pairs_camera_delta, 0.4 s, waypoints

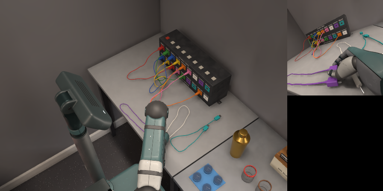R 66 204 1729, -45 -31 84, 85 -45 29, 8, tips 18 31 124, 15 64 125, 6 44 74. Base. Camera 1497, -6 -62 -78

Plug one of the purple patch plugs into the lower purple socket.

position x=+5 y=-8 z=+7 rotation rx=-10.6 ry=+3.9 rz=-7.2 grip=-8 thumb thumb_x=-2 thumb_y=+6 thumb_z=-1 index index_x=+1 index_y=-6 index_z=-1 middle middle_x=+0 middle_y=+0 middle_z=-5
